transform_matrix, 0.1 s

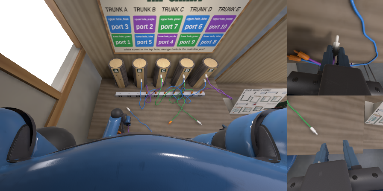R 211 -548 1095, 50 -22 -84, 19 -91 36, 36. L 262 128 918, -8 -19 -98, 1 -98 19, 15. Base. Head 0 62. Camera 95 0 1738, 47 0 -88, 0 -100 0
right matrix: 0.845 0.194 0.498 0.211 0.341 -0.913 -0.223 -0.548 0.412 0.358 -0.838 1.095; gripper: 0.036
left matrix: 0.996 0.011 -0.084 0.262 -0.005 -0.982 -0.190 0.128 -0.085 0.190 -0.978 0.918; gripper: 0.015
base: 0.000 0.000 0.000
head: 0.000 1.081

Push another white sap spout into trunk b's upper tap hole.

left matrix: 0.982 -0.139 -0.127 0.264 -0.176 -0.917 -0.357 0.112 -0.067 0.373 -0.925 0.928; gripper: 0.000
